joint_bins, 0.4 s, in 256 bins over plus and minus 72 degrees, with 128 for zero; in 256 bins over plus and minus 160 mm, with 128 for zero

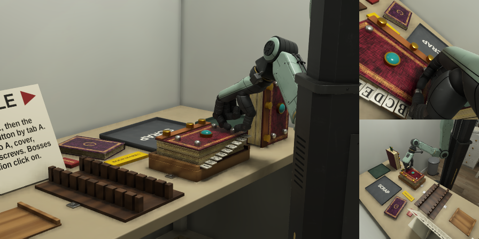R joints -2 -13 134 22 -91 -32, 419 103 85, 0 0 -100, 76 65 0, 2, tips 22 39 129, 25 68 131, 8 53 80, -13 50 71. Torso joints 659. Base. Camera -1107 548 535, 95 -18 -26, -19 -98 1

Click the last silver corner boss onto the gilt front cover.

128 127 126 128 130 127 0 129 134 125 129 122 124 128 128 126 128 129 126 128 128 128 128
